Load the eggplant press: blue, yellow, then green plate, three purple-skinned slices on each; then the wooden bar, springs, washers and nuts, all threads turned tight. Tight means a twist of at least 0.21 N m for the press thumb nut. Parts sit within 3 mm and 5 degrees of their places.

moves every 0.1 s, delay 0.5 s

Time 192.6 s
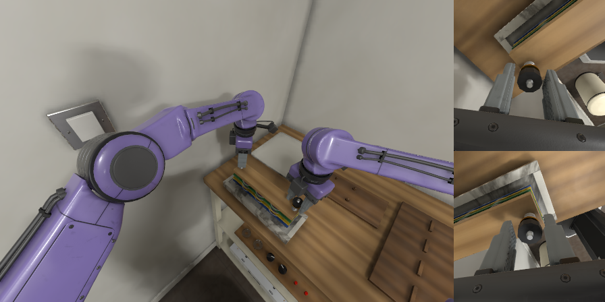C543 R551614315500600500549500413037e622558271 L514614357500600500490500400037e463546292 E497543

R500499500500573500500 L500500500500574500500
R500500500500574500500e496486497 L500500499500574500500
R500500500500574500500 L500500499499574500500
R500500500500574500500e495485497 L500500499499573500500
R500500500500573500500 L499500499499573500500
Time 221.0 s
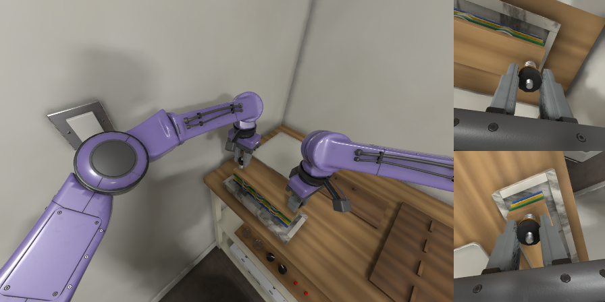C543 R551616315500600500414500449027e620551269 L514614357501600500428500569029e454552297 E497543

hold
hold
hold
hold
L500498500
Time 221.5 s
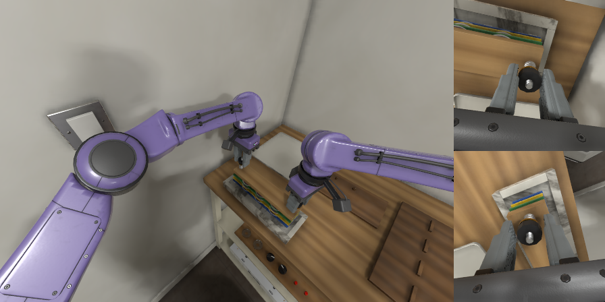C543 R551616315500600500414500449037e620551269 L514614357501600500433500574038e454552298 E497543

R500493500 L499492500e498499500
R500484499 L498482499e498495499
R503468498 L494466494e492485496
R506454495 L488452489e485474492
R513444491 L480444481e473464488
R517443487 L475445475e466462486
R517454488 L476456476e468468486
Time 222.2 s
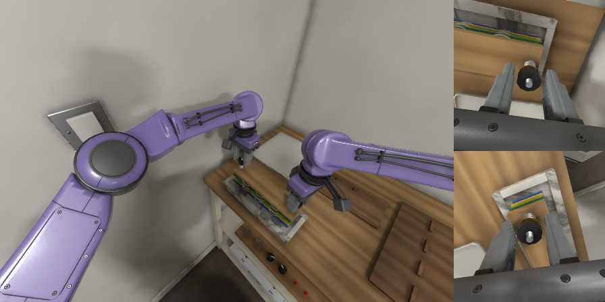C543 R551615315500600500414500449037e621551269 L514613357501600500433500574037e454553297 E497543

R513468491 L482469481e476478489
R508483495 L489484490
hold
hold
hold
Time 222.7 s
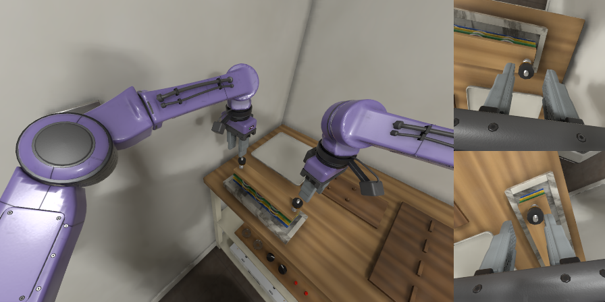C543 R555596312500600500414500449037e622547263 L508594351501600501433500574037e447542294 E497543

hold
hold
hold
hold
hold
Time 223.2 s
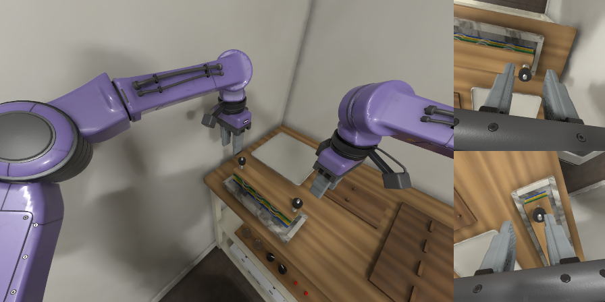C543 R558590310500600500414500449037e623546259 L504588348501600501433500574037e441537291 E497543

hold
hold
hold
hold
L500499500
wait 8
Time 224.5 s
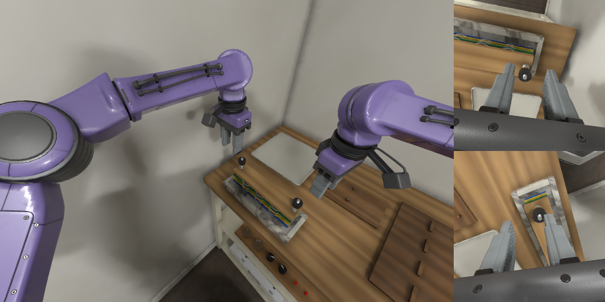C543 R558590310500600500414500449037e623546259 L504588348501600500433500574037e441537292 E497543

done
